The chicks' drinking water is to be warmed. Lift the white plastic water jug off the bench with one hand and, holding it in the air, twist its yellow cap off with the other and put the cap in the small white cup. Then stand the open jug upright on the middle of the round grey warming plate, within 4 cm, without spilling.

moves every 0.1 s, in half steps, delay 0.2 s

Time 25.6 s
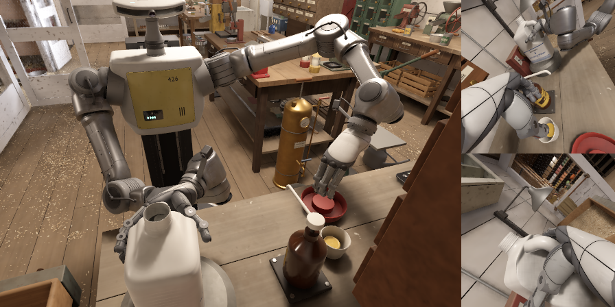C536 R471600320524505403403499475104t508479627i525631622m507626628r489626623e417646397 L563612376500600499570500571059t512487634i525411636m507412635r489411631e579543476

R492494512t499494498i500501500m500505496r500505496
R487488532i500502498
R482480557e498510508
R476474581e499514512
R473470594e498510508
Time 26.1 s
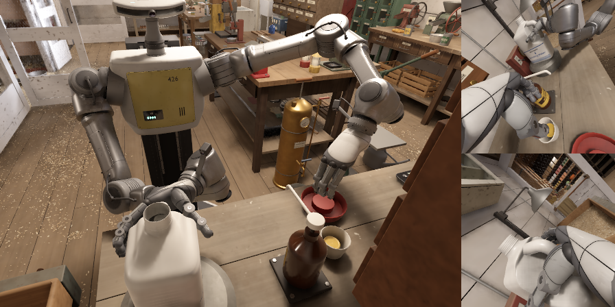C536 R470598324525505403403499475104t507474626i525630623m506631624r489631619e416648399 L563612376500600499570500571059t512487634i525411636m507412635r489411631e579544475

R472468596e501504504
R474472582e505502505
R479480561e504496501
R488488536e502492492
R494494515e502492492
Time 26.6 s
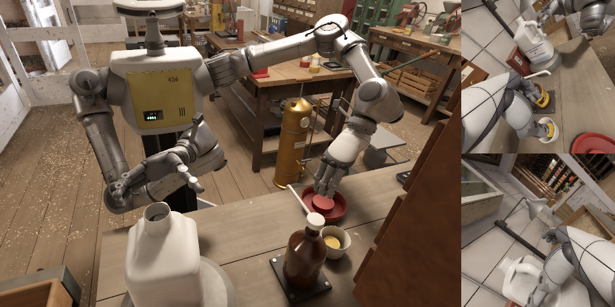C536 R464591347525505403403499475104t507473626i525631622m506631623r489632619e416650400 L563612376500600499570500571059t512487634i525411636m507412635r489411631e579544475

hold
hold
hold
hold
hold
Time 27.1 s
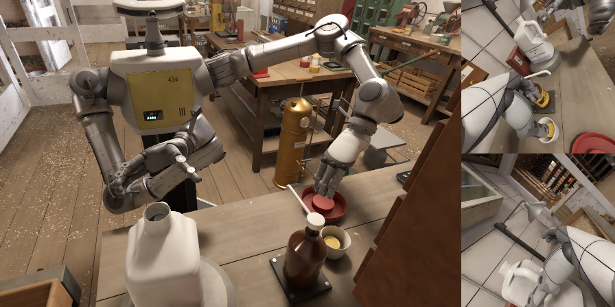C536 R463591350524505403403499476104t507473626i525631622m506631623r489632619e416649399 L563612376500600499570500571059t512487634i525411636m507412635r489411631e579544475

hold
hold
Rt500497498
hold
hold
hold
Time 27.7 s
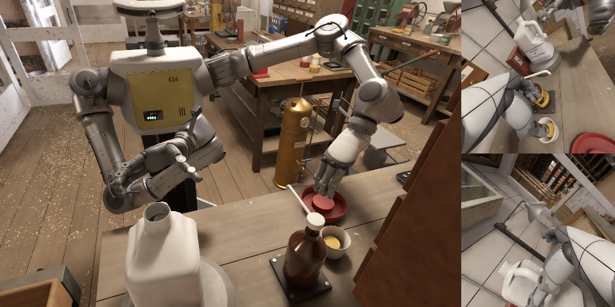C536 R463590350524505403403499476104t506471624i525631622m506631623r489632619e416649399 L563612376500600499570500571059t512487634i525411636m507412635r489411631e579544475

hold
hold
hold
hold
hold
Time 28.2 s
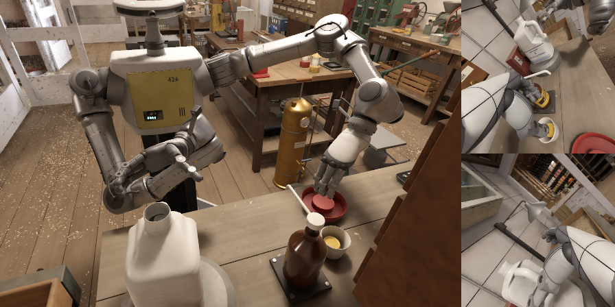C536 R463590350524505403403499476104t506470624i525631622m506631623r489632619e416649399 L563612376500600499570500571059t512487634i525411636m507412635r489411631e579544475

done
